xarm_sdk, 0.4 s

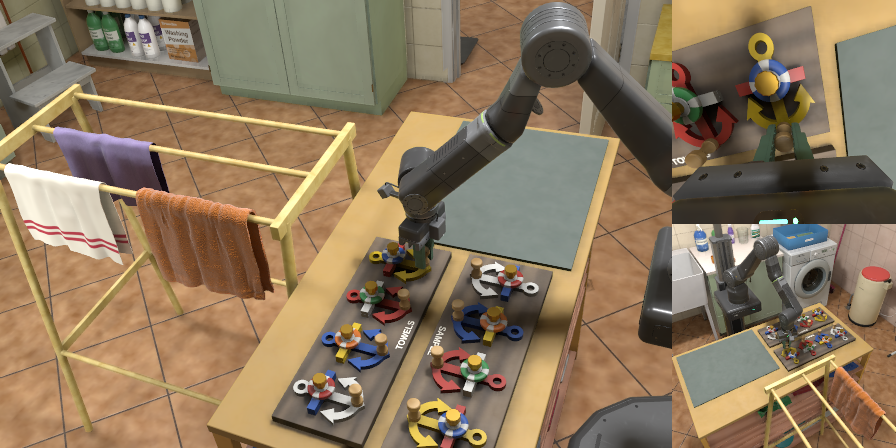R 599 79 51, 0 0 -100, -17 -99 0, 21. Base. Camera 179 1142 1109, 39 -67 -64, -90 -42 -12
arm.set_servo_cartesian([599.4, 79.5, 51.2, 179.8, 0.1, -9.6])
arm.set_gripper_position(164)
base.move(0.0, 0.0, 0.0)

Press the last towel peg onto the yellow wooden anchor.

arm.set_servo_cartesian([599.3, 79.8, 38.9, 179.9, 0.1, -9.6])
arm.set_gripper_position(86)
base.move(-0.2, 0.1, 0.0)
